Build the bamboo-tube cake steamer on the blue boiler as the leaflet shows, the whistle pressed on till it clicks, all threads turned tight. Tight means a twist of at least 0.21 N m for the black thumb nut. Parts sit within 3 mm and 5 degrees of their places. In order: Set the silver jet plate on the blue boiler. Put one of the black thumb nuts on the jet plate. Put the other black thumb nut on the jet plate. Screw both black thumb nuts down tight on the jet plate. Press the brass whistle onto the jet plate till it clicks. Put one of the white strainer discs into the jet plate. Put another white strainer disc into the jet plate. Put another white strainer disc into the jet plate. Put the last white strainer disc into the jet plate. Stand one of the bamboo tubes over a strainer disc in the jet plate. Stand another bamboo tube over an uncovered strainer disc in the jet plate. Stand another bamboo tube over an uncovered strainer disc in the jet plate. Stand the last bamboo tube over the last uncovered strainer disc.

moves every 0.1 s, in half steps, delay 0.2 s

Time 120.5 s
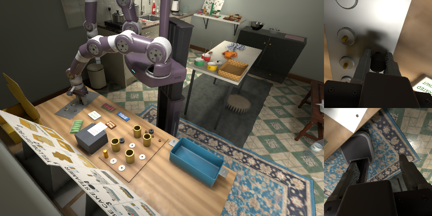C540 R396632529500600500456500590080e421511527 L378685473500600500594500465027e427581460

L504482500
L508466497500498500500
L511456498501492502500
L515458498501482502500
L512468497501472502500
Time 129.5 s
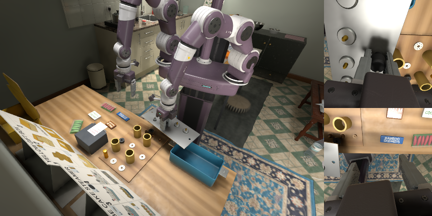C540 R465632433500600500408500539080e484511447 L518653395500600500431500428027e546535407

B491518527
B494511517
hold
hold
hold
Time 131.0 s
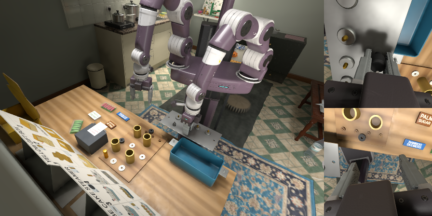C540 R484632421500600500404500526080e501511438 L541654390500600500441500419027e568535407

L513504440
L514504435
L516504434
L516506434
L516506434
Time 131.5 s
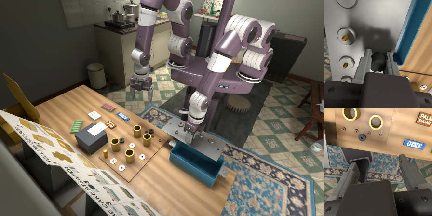C540 R484632421500600500404500526080e501511438 L544655376500600500441500419027e571539398

L513508440
L510510451
L509514469
L505514485
L502510496
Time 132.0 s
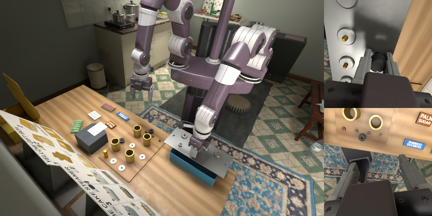C540 R484632421500600500404500526080e501511438 L547658358500600500441500419027e575546388

L503502501
L504498502
hold
hold
hold
L503498505
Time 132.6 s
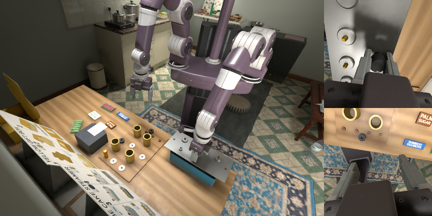C540 R484632421500600500404500526080e501511438 L548660357500600500441500419027e575547387

L504498507
hold
hold
L503504501
L503514501
L503518501
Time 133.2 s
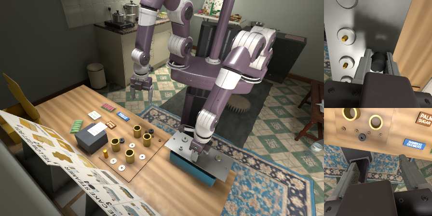C540 R484632421500600500404500526080e501511438 L548660358500600500441500419027e575547388

L503518501
L501516502
L502516503
L504510502
hold
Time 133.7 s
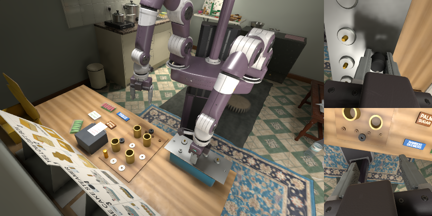C540 R484632421500600500404500526080e501511438 L548665357500600500441500419027e574551387

hold
L503498501
hold
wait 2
R491522489500500500495 L501498502500500500518
R475548475500500500485
